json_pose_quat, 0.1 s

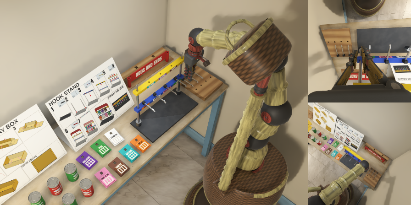R 493 9 207, 9 -3 -100, -22 98 -5, 14. Base. Camera -422 840 1481, 52 -35 -78, -54 -84 1
{"arm": {"position": [0.493, 0.009, 0.207], "rotation": [0.044, -0.110, 0.993, -0.018], "gripper": 0.014}, "base": [0.000, 0.000, 0.000]}

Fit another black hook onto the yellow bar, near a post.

{"arm": {"position": [0.510, -0.038, 0.184], "rotation": [0.046, -0.114, 0.992, -0.008]}}
